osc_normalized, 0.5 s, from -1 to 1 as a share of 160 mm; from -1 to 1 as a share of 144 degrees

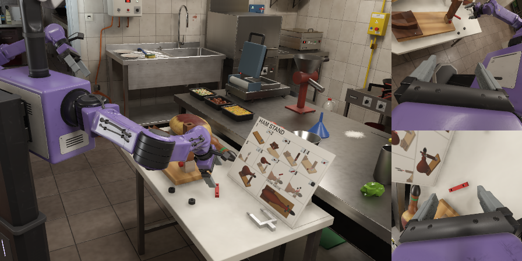R 440 -462 118, 52 -8 -85, -82 -31 -48, 94. L 332 178 427, 7 -73 -68, -81 -44 39, 94. Base. Camera -560 -1077 774, 75 54 -38, 60 -80 4

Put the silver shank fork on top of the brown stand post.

[-0.008, -0.004, 0.000, 0.000, 0.000, 0.000, -0.99, 0.000, 0.000, 0.000, 0.000, 0.000, 0.000, -1.00, 0.710, -0.039, -0.045]
